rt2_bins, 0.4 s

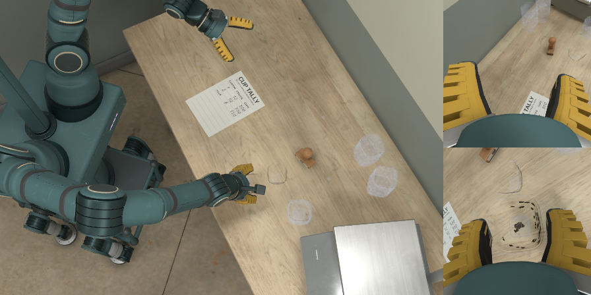R 614 36 138, 35 46 -82, 40 -86 -31, 60. L 477 367 293, 90 -9 -43, -24 -92 -30, 73. Camera 706 -415 1642, -12 33 -94, 95 32 -1

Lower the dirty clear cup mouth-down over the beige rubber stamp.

0 139 140 143 157 175 109 90 128 128 128 128 128 128 45
